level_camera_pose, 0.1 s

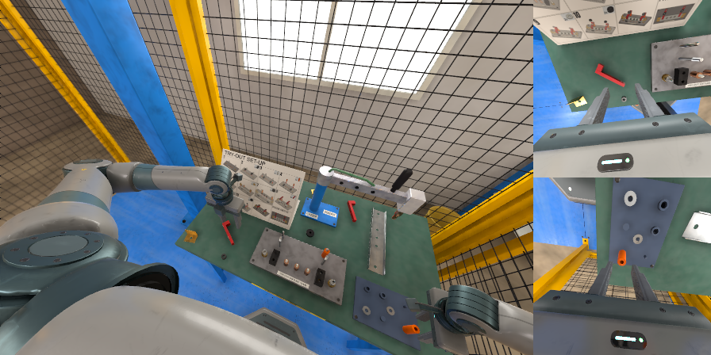R 481 720 32, 18 98 -8, 41 0 91, 44. L -145 655 360, 0 100 1, 92 0 -39, 60. Base. Camera 1668, 0 73 68, 100 0 0
R620680258518598492541500591044 L464664340500600501592500461060 B500500500

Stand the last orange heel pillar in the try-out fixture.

R620680257518598492540500592044
